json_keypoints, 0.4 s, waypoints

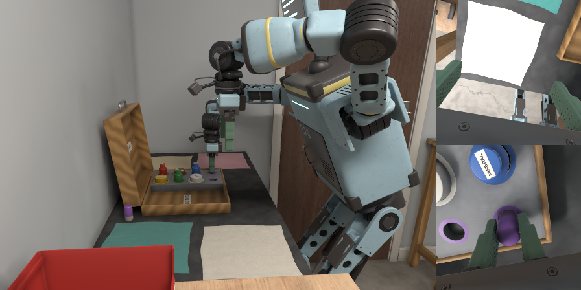R 459 -199 859, 0 0 -100, -1 -100 0, 25. L 446 288 1121, 0 0 -100, 0 -100 0, 110. Base. Camera 526 1062 1332, -7 -96 -28, -100 7 0
{"right": {"points": [458.8, -198.8, 978.5, 459.3, -176.7, 858.5, 459.1, -221.4, 858.6]}, "left": {"points": [445.5, 287.6, 1241.3, 445.8, 222.5, 1121.3, 445.7, 352.5, 1121.3]}, "base": [0.0, 0.0, 0.000]}

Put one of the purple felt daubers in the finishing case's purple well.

{"right": {"points": [458.7, -198.7, 978.6, 459.3, -169.2, 858.5, 459.0, -228.9, 858.7]}, "left": {"points": [445.9, 287.6, 1241.0, 446.2, 222.5, 1121.1, 446.0, 352.5, 1121.0]}, "base": [-0.2, 0.1, 0.000]}
